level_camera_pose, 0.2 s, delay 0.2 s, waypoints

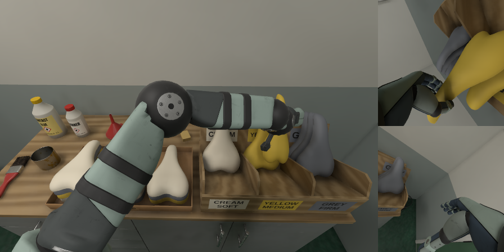R 531 208 116, 1 100 0, 74 -1 67, 81, tips 13 -10 103, 18 89 104, 3 90 105, -11 90 102. L 313 363 461, 2 49 87, -100 -2 4, 26, tips 13 -20 104, 18 -59 105, 4 -58 105, -10 -56 101. Base. Head 23 41. Camera 1549, 0 66 75, 100 0 0
R633552279501600500574499567081t500500500i500500500m500500500r500500500 L578591365502549587400498504026t500500500i500500500m500500500r500500500 B500500500 E500500

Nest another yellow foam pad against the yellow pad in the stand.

R633552279501600500574499568081 L577608365504550586400499505011t500482495i500511497m500504498r500503499
